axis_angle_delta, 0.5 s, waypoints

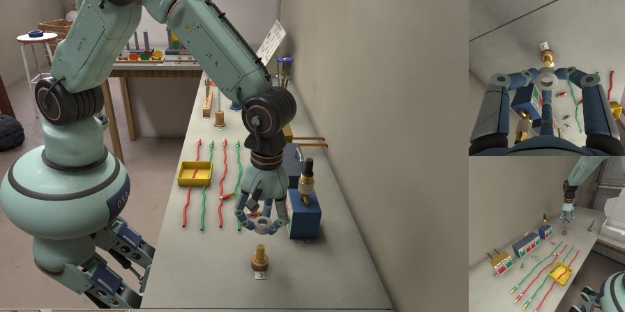R 462 -212 134, 0 0 -100, -73 68 0, 32, tips 0 -24 146, 21 12 146, -20 12 145. Camera 459 -748 618, -9 85 -52, 99 11 0

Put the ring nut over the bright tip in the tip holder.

position: 0.0 0.0 -1.8; gripper: 1.7; thumb: 0.0 1.5 -0.7; index: -1.8 -1.3 -1.0; middle: 1.7 -0.9 -0.8
